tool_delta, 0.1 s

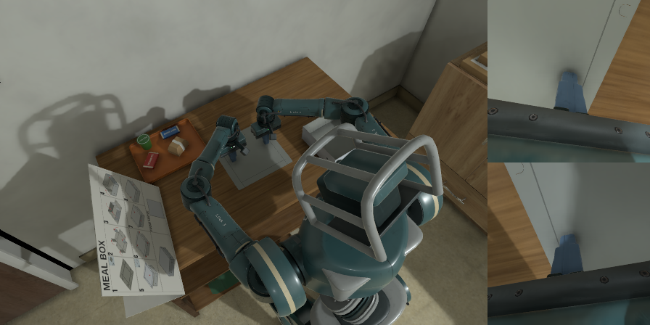R 10 1062 799, -1 100 2, -88 0 -48, 0. L -125 1062 719, -1 100 0, -87 0 -50, 0. Base. Camera 1075, -6 83 55, 100 8 0

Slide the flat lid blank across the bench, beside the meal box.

R519501504500502500501 L519502504500501500500 B500500500
